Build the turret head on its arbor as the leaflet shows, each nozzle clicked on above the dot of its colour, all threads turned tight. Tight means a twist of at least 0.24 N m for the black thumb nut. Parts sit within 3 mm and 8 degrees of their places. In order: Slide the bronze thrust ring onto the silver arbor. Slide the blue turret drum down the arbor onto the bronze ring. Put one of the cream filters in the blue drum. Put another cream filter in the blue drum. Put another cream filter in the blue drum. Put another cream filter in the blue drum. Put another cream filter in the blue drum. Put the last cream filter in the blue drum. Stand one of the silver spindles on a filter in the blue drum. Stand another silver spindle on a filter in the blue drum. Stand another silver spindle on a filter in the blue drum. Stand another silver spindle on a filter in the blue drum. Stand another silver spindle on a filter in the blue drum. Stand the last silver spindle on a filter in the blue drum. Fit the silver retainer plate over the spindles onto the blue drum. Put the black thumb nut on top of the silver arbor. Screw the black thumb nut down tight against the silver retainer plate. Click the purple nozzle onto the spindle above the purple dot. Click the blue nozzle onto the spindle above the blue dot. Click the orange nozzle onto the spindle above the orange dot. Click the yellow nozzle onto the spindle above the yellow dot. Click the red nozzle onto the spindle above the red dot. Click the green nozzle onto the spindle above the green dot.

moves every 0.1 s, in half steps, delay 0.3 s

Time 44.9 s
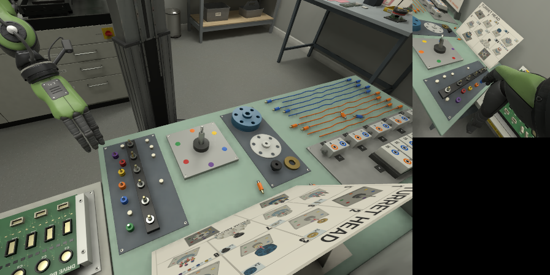C548 R429593338500600500573500432096t515488623i521606624m504606625r487607622e375487381

hold
R504496493494508498500
R509490480486520498500
R513486473480528498500
R514482471480530498500
R514480475480532496500
R514480477482534496500
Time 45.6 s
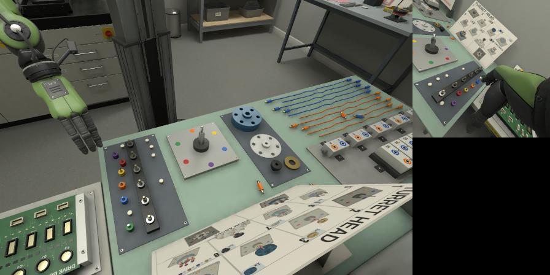C548 R430591334501600492565493424096t515488623i521606624m504606625r487607622e372491384

R514482481484534497500
R516480484486534498500
R519478492489536496500
R522478497493536496500
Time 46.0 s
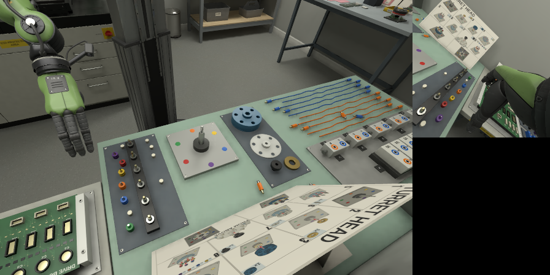C548 R433588329500598481547483414096t515488623i521606624m504606625r487607622e370499389

R524478503495536494500
R525476508497538495500
R531472516501538496500
R534472524504536495500
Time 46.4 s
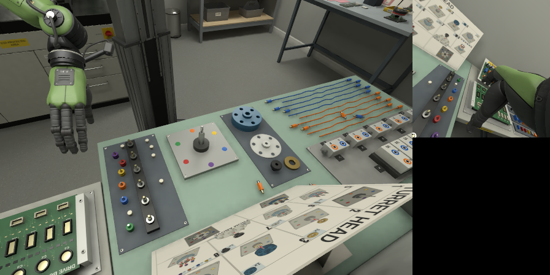C548 R436583328497597475523476406096t515488623i521606624m504606625r487607622e370512395

R538470533508534494500
R540470540513534493500
R547466551515532492500
R553464559519530492500
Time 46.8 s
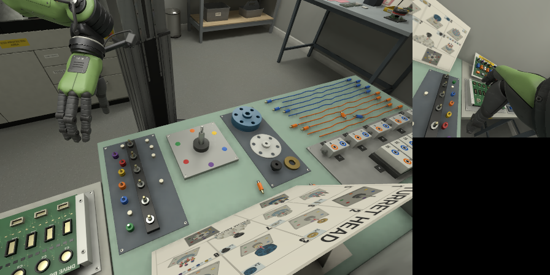C548 R444577333494598479493479403096t515488623i521606624m504606625r487607622e381531400

R552464561521526492500
R547466557521520492500
R531476541514512494500
R515488519
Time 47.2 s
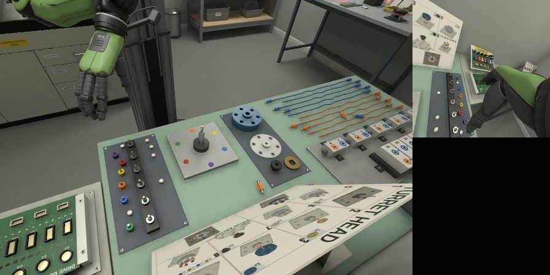C548 R454570345498600493471493404096t515488623i521606624m504606625r487607622e397544402

R503498505
R498500499502500501500
hold
hold
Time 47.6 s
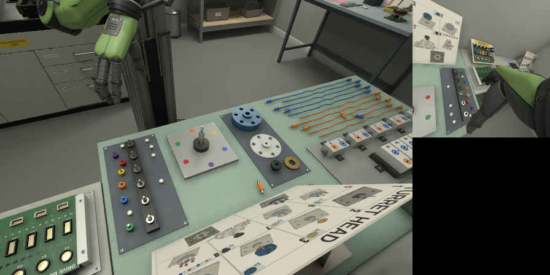C548 R458566350501600500466500406096t515488623i521606624m504606625r487607622e404548403

B500500502
R499500502500500500500 B500500507
B500500514
B500500522
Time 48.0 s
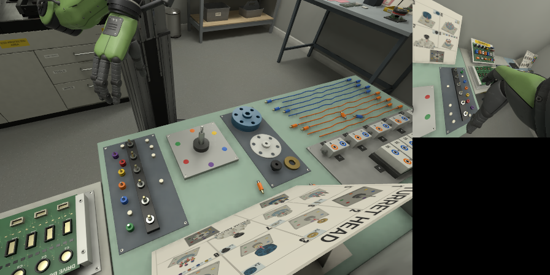C548 R459566350500600500466500406096t515488623i521606624m504606625r487607622e405548402

R503500499 B500500529
B500500535
B500500542
R502500501 B500500548
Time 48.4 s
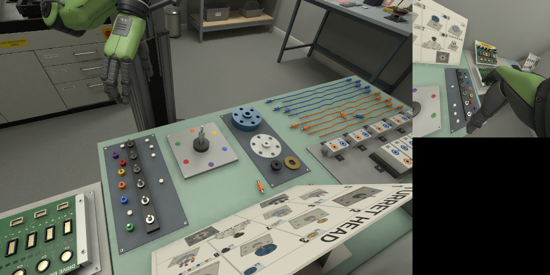C548 R464566351500600500470500404096t515488623i521606624m504606625r487607622e408548401

B500500554
B500500559
B500500565
B500500569
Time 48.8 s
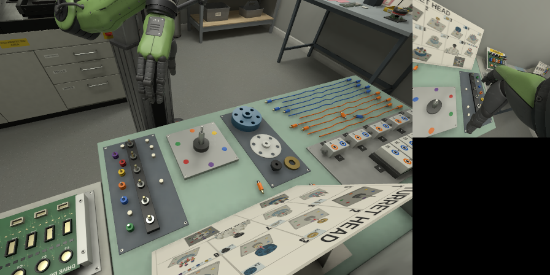C548 R484566355500600500485500401096t515488623i521606624m504606625r487607622e422548396

B500500574
B500500577
B500500581
R501500501 B500500583
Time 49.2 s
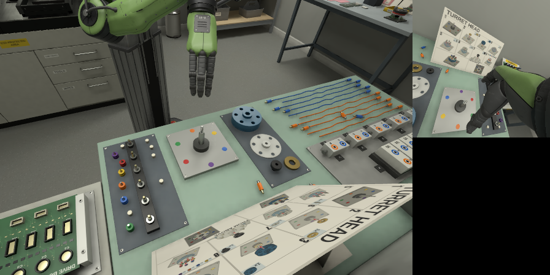C548 R510567365500600500505500400096t515488623i521606624m504606625r487607622e440548393

B500500586
B500500587
B500500588
B500500588
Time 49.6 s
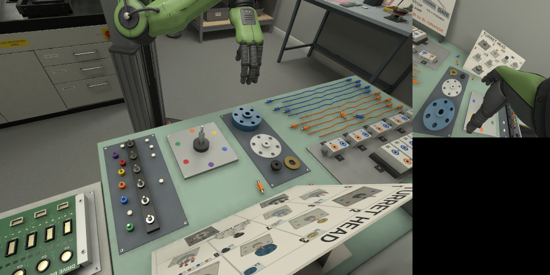C548 R534567380500600501525501403096t515488623i521606624m504606625r487607622e457548393

B500500589
B500500588
B500500587
B500500584
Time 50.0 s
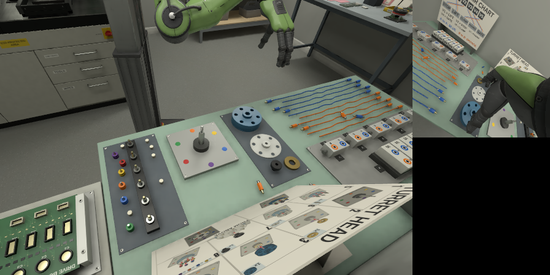C548 R560567409500600501552501414096t515488623i521606624m504606625r487607622e486548400

B500500581
B500500578
B500500575
B500500570
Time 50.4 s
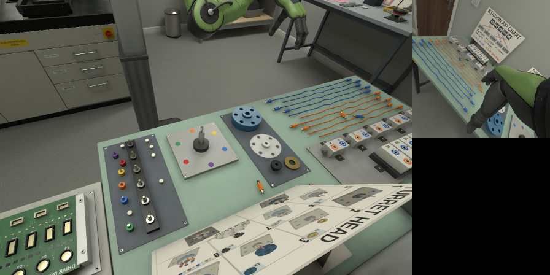C548 R574567435500600500569501428096t515488623i521606624m504606625r487607622e501548409

B500500565
B500500560
B500500555
B500500549
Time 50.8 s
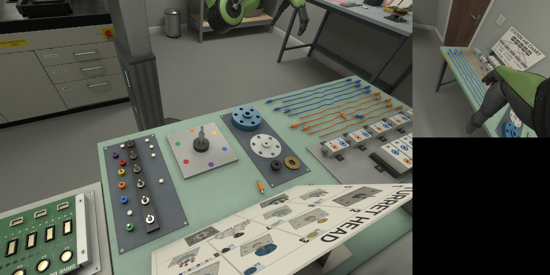C548 R583567466500600500584501446096t515488623i521606624m504606625r487607622e520548426

B500500543
R498500500 B500500536
B500500530
B500500523
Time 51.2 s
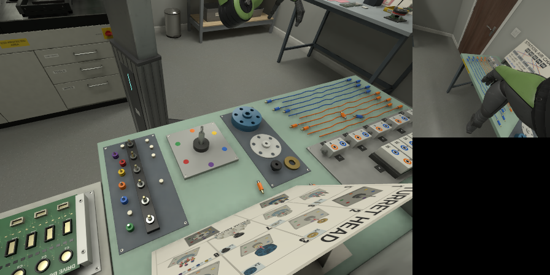C548 R584567486500600500591500459096t515488623i521606624m504606625r487607622e528548437

B500500516
R501500498 B500500508
B497500502
B487500500
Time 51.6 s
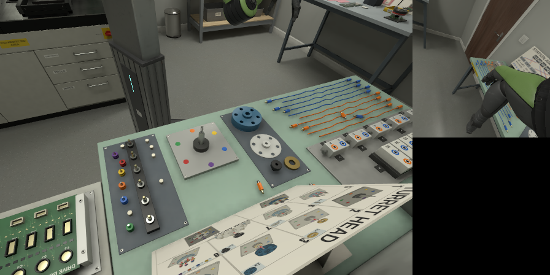C548 R584567495500600500594500465096t515488623i521606624m504606625r487607622e530548442

B473500499
R493496496 B459500499
B448500499
B440500500
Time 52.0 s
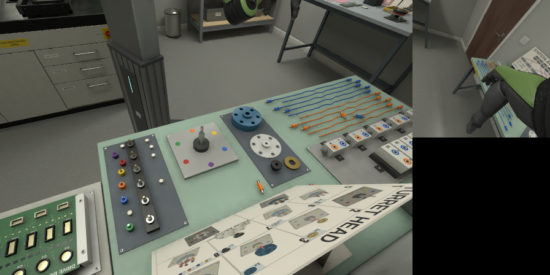C548 R581567493499600500594500466096t515488623i521606624m504606625r487607622e528548439

B436500500
B437500500
B441500500
B448500500
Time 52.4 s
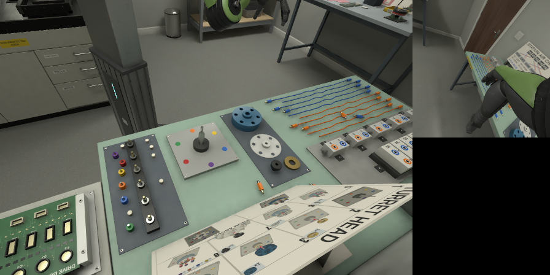C548 R564566475500600500594500466096t515488623i521606624m504606625r487607622e511548422

B457500500
B470500500
B485500500
B496500497
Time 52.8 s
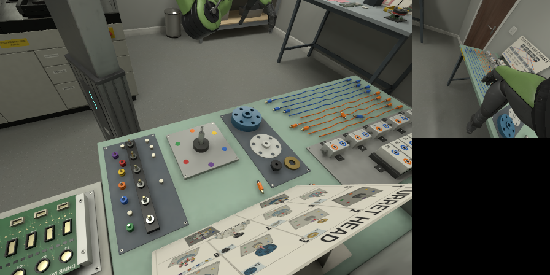C548 R548566458500600500594500466096t515488623i521606624m504606625r487607622e496548405

B501500488
B501500477
B501500465
R496498493 B500500455
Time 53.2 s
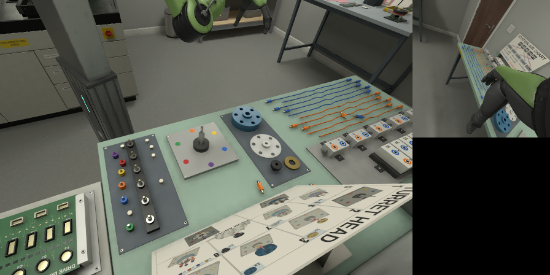C548 R546567455500600500593500464096t515488623i521606624m504606625r487607622e493548402

B500500445
B500500438
B500500431
R500500500 B500500425
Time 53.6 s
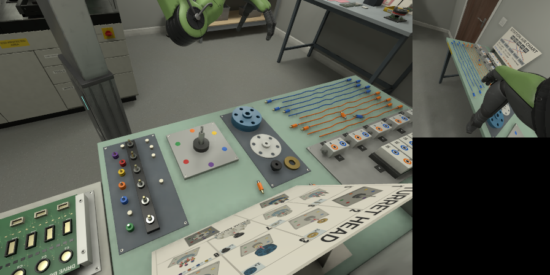C548 R546566437500600500588500453096t515488623i521606624m504606625r487607622e487548392

B500500421
B500500419
B500500418
B500500417
